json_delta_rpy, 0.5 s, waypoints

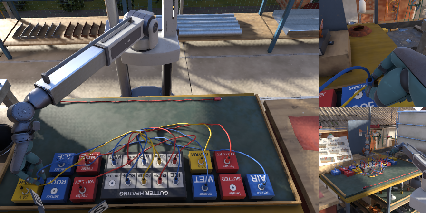R 870 -350 116, 35 51 -79, 84 -54 3, 0, tips 14 41 121, 17 63 122, 7 32 69, -8 29 63, -17 31 56. Base. Camera 1197 34 849, -64 4 -77, 6 100 0

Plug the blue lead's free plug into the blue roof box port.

{"arm": {"position": {"x": -0.7, "y": 0.7, "z": -3.8}, "thumb": {"thumb_x": 3.0, "thumb_y": 16.1, "thumb_z": -7.0}, "index": {"index_x": 1.4, "index_y": -12.0, "index_z": -3.0}, "middle": {"middle_x": -0.1, "middle_y": 0.6, "middle_z": 0.4}, "ring": {"ring_x": 0.5, "ring_y": 0.1, "ring_z": -0.7}, "little": {"little_x": 0.4, "little_y": 0.2, "little_z": 0.2}}}
